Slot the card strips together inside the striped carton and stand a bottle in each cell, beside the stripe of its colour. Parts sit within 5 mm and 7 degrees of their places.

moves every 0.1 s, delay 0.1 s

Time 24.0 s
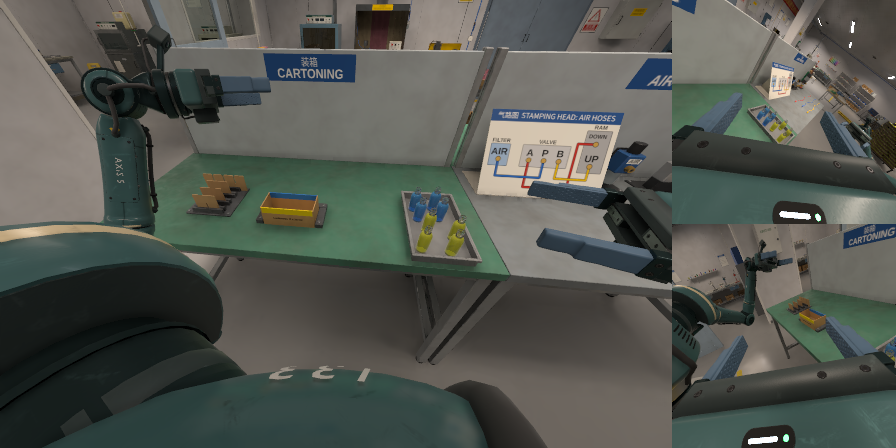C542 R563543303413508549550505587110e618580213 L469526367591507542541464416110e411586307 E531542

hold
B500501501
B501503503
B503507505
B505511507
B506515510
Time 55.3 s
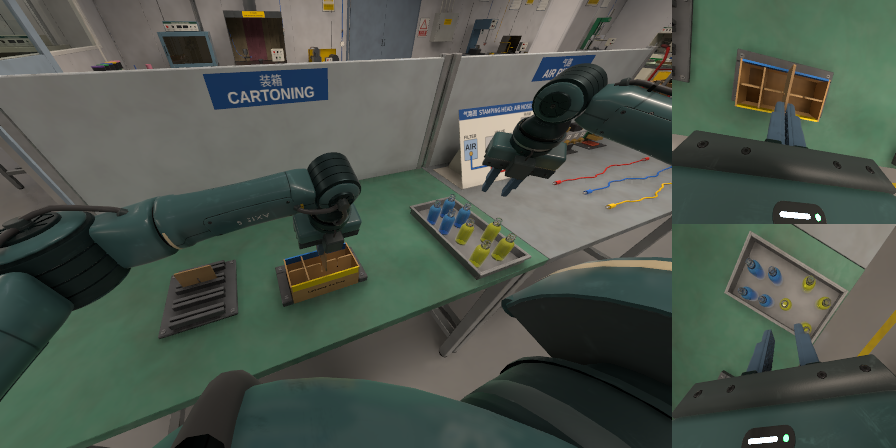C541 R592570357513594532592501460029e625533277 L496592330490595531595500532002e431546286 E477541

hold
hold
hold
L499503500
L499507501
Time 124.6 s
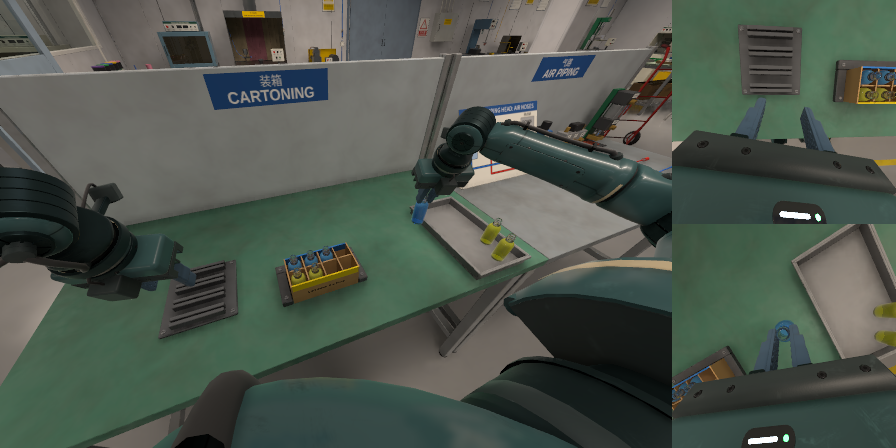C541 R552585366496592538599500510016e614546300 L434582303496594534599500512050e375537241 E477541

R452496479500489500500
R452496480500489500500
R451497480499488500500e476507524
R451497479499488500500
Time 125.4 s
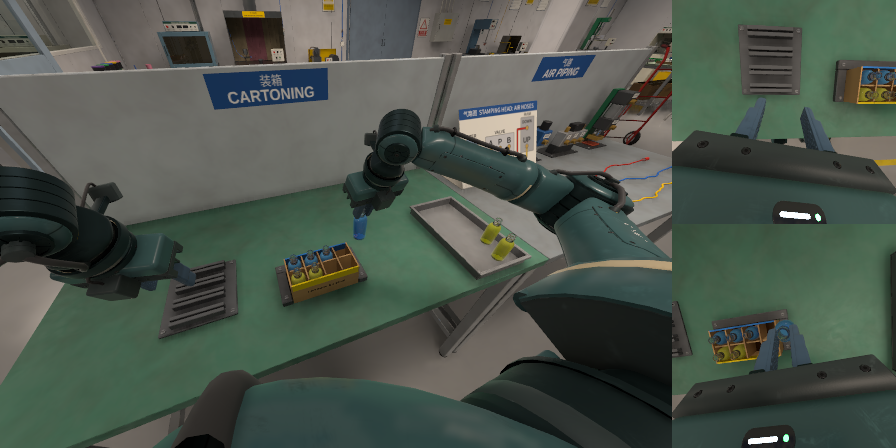C541 R510582348483593534590501543016e592553319 L434582303496594534599500512050e375537241 E477541

R477508490500496500500
R488507495
R496506498
R499504499
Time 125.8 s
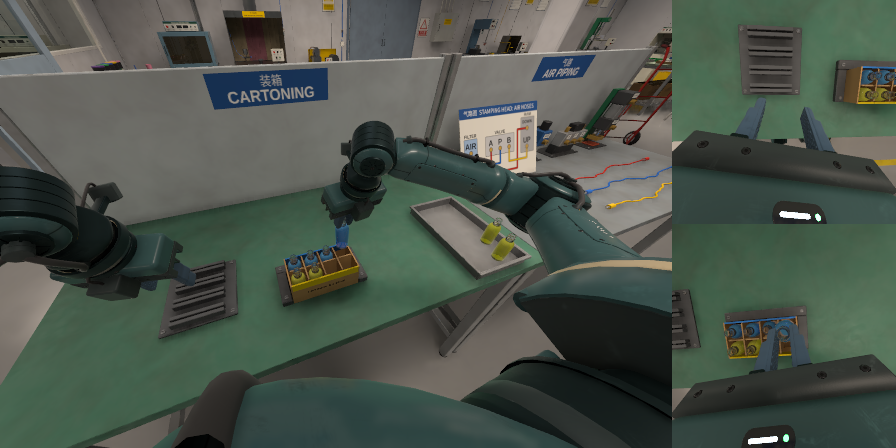C541 R504585345482593533589501546016e586556322 L434582303496594534599500512050e375537241 E477541

R500502500
R500501500
hold
hold
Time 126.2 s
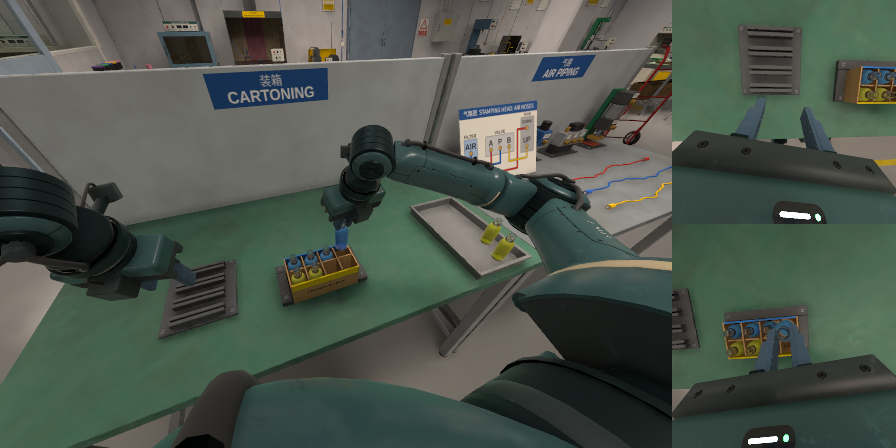C541 R504586345482593533589501546016e586556322 L434582303496594534599500512050e375537241 E477541

hold
R501504501499500500500
R501508502
R501511501499500500500
R500513500499500500500
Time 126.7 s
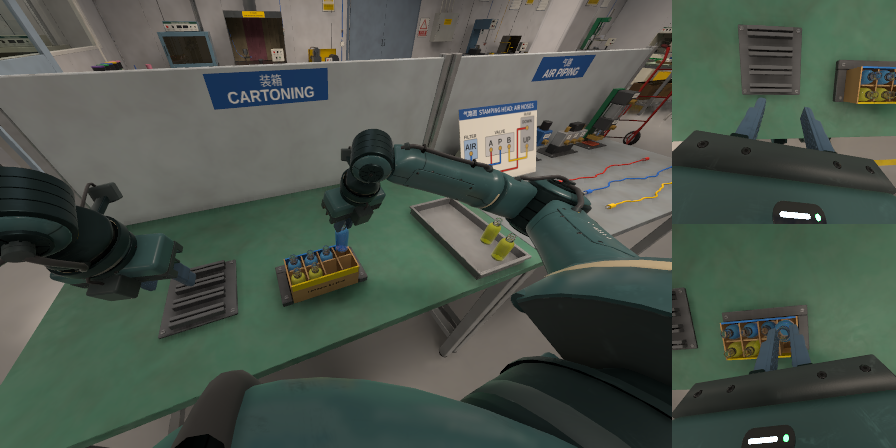C541 R504589345482593532589501546016e587557321 L434582303496594534599500512050e375537241 E477541

R500517500
R500520500
R500523500
R500524500
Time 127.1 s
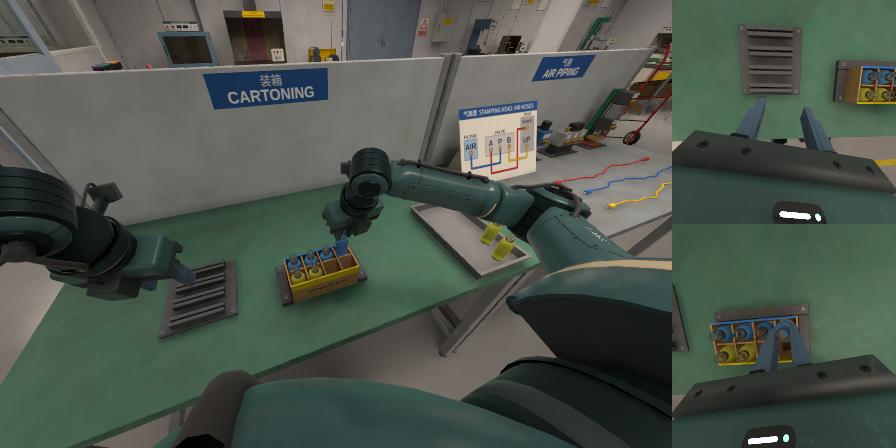C541 R504598345482593532589502546016e588560320 L434582303496594534599500512050e375537241 E477541

R500522499
R500517499
R500510500
R500506500
